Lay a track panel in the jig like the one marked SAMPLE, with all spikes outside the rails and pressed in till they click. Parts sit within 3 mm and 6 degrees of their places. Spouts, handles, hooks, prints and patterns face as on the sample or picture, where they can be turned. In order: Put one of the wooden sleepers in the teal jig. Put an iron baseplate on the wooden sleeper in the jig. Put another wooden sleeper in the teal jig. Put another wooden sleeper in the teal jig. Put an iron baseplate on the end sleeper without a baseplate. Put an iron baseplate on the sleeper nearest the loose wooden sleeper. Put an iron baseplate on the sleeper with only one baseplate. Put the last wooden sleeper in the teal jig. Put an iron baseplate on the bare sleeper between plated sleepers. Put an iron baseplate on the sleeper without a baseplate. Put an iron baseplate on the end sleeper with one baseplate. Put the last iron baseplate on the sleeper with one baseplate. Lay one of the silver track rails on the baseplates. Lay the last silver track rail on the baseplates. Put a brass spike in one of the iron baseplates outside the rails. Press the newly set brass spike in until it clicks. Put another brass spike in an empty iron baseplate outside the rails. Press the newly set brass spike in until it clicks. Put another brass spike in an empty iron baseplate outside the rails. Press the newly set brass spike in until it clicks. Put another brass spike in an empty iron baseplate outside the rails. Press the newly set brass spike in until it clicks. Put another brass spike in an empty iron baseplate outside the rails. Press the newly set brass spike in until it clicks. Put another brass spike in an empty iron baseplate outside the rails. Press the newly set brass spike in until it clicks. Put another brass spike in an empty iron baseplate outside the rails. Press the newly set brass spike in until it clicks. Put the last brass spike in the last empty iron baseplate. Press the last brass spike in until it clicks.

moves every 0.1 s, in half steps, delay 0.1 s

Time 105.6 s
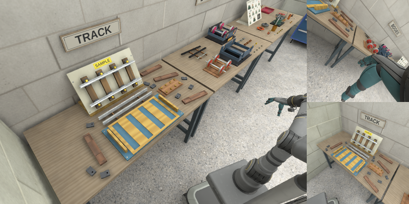C548 R695699420500600500465500594081t513490603i518589604m503590605e655660340

hold
R501494502
R501480502e500482500
R500462500e500464500
R498450501e500448500
R498452501e499448498
R499466503e500462500
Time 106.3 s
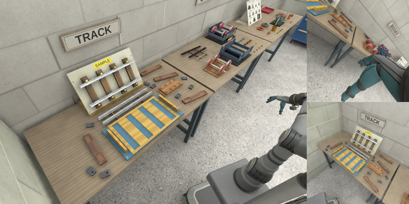C548 R695694420500600500465500594081t513490603i518589604m503590605e655656340

hold
hold
hold
hold
B502502502
B508507507
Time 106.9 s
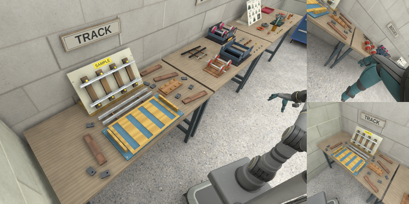C548 R695690420500600500465500594081t513490603i518589604m503590605e655651340

R498500501 B517515515
B525523522
B533530529
B539536535
B544541540
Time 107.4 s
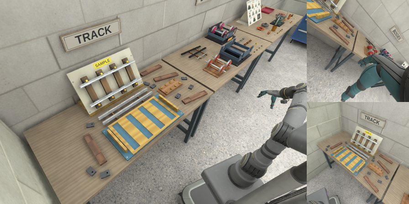C548 R678690428500600500460500592081t513490603i518589604m503590605e642651345

B547545544
B550548546
B552550548
B552549547
B550547546
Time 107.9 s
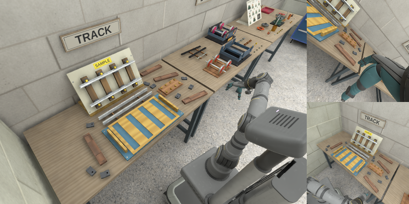C548 R625690446500600500445500583081t513490603i518589604m503590605e600651359

B546544543
B542540539
B537535534
B531528528
B523521521
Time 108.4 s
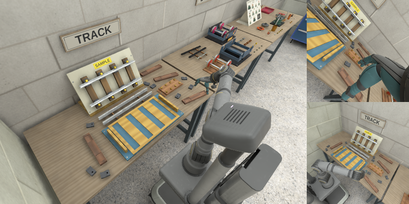C548 R583690452500600500434500575081t513490603i518589604m503590605e574651363

B515513513
hold
hold
hold
hold
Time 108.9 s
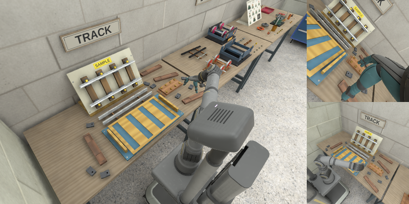C548 R570690454500600500431500573081t513490603i518589604m503590605e564651363

hold
R484494491497498499500
R468484479494494497500
R441472459488490495500
R419462444483484494500
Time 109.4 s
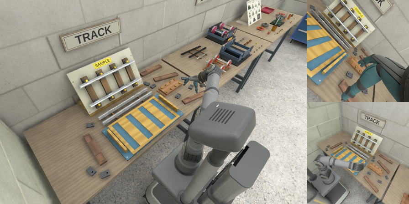C548 R568689452500600499430501572081t513490603i518589604m503590605e564651362

R401454432480482493500
R392450425479480491500
R389448422478480489500
R388448420478480489500
R386448421477478487500
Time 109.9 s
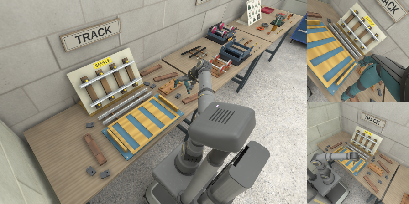C548 R550680439507599487423514562081t513490603i518589604m503590605e561651356

R386448421479478487500
R386448421479478487500
R388448420479480487500
R389450422480480488500
R396452427482482487500
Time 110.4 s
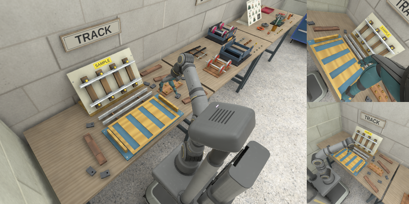C548 R527669422519595474417530547081t513490603i518589604m503590605e560651356

R414460440485484490500
R436470455489488492500
R462482473493494495500
hold
hold
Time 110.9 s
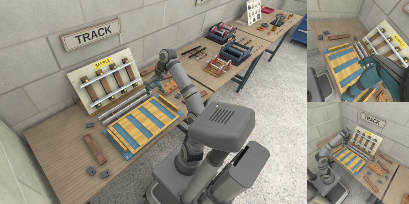C548 R510661410529590468415540535081t513490603i518589604m503590605e557651363

hold
hold
hold
hold
R500500504
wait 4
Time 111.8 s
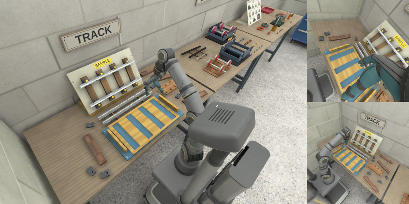C548 R510661409529590467415540534081t513490603i518589604m503590605e556651364

R511508512501502502500t500505501i500495501m500494500
R524520523504504503500t500511501i500489501m500489500
R546538543505510504500i500488501m500488500
R564552558508512507500t500512500i500489500m500488500
R581562572509516509500t500507501i500497500m500498500
R589568579511518508500t501527498i500484499m500491499
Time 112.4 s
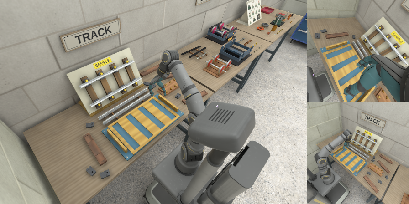C548 R517667416525592469416537540060t513503605i518575606m503576605e559651360

R593572581511520508500t500503500i500498500m500497500
R593572581513520507500t501519497i500488499m500492499
R593574581513520507500t500490500i500505500m500501500
R591572582513518507500
R591574582513518507500
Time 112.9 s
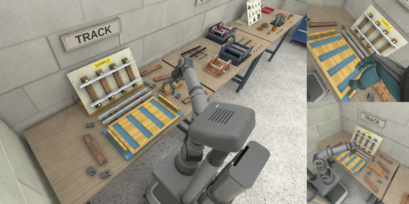C548 R533681431517595473420529552036t513518604i518566605m504570605e560651359

R591574582513518507500
R593574581512520505500
R593574581514520504500
R592574580514520504500
R590572580514518504500
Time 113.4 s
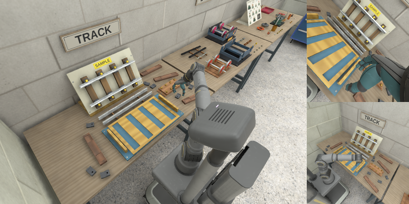C548 R552696447509597479427521565053t513507605i518572605m503572605e562651365

R590572580514518504500
R590572580514518504500e531520561
R590574580514520504500
R590574580515520503500
R590576580515520503500
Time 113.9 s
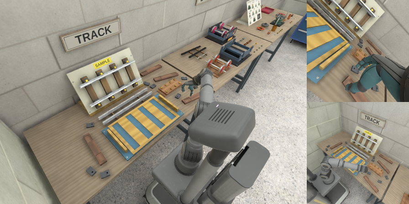C548 R572712466503599488436511576053t513507605i518572605m503573605e569656380

R589578579515520503500
R584578574514518501500
R576578568514518501500
R556568551512514500500
R534558534507510501500
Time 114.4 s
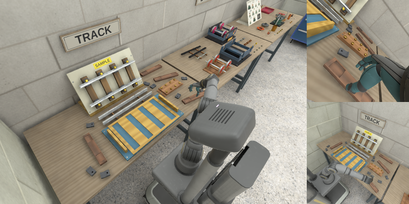C548 R588726480500600496446503584053t513507605i518572605m503573605e576663390

R517536518504506500500
hold
hold
hold
hold
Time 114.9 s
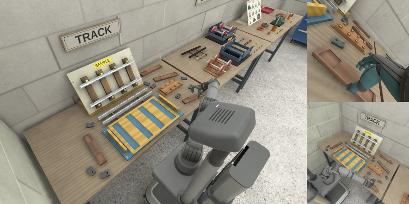C548 R593734484500600500450500587053t513507605i518572605m503573605e578666394

hold
hold
R497498499
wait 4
R499516498
R499528498
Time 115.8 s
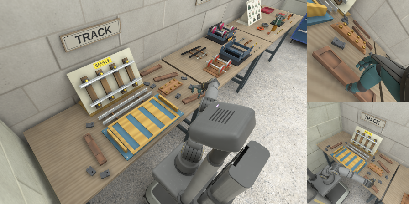C548 R593734484500600500450500586053t513507605i518572605m503573605e578666394

R499534498
R500526500
R500516500
R500508500
hold
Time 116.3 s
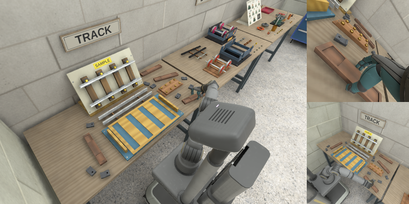C548 R593739484500600500450500587053t513507605i518572605m503573605e579667395

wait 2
Rt500505500i500495500m500495501
hold
Rt500505500i500495500m500495500
Rt500505500i500495500m500495500
Ri500495500m500494500
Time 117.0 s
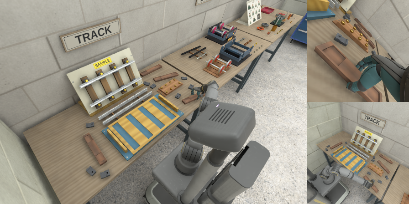C548 R593739484500600500450500587044t513511605i518567605m503568606e579667395

Rt500504500i500495500m500495500
Rt499500500i500499500m500499500
Rt500510498i500494499m500497499
Rt501521495i500488497m500494498
Rt502529492i499483495m500491497
Rt502527493i499483496
Rt502528492i499481495m500489497
